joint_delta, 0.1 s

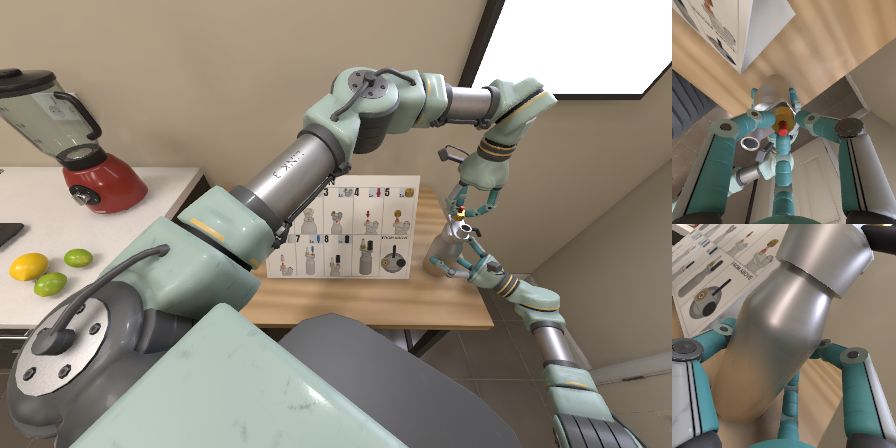R joints 37 16 -32 56 -77 74 154, 595 -11 895, 20 98 1, 98 -20 -2, 62, tips 0 -62 146, 16 22 142, -18 22 143. L joints 104 2 -107 56 -101 102 40, 600 -1 1042, 0 0 -100, 94 35 0, 24, tips 0 23 146, 18 -10 146, -14 -9 144. Torso joints 389. Base. Head 33 47. Camera 93 42 1424, 57 37 -73, 54 -84 0

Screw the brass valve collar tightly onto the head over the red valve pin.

R499499499495498502491485t500528499i500483497m497482498 L490499505496489500690501i499500500m498501501 B500500500
